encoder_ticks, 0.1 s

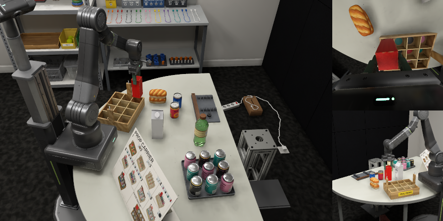R joints -82 34 92 0 54 86, 187 449 228, 0 0 -100, -7 -100 0, 52. Torso joints 478. Base. Camera 649 -879 1184, -15 74 -65, 98 22 2
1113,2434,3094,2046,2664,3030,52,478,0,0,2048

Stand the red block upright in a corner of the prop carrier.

1104,2453,3106,2052,2632,3039,42,478,0,0,2048
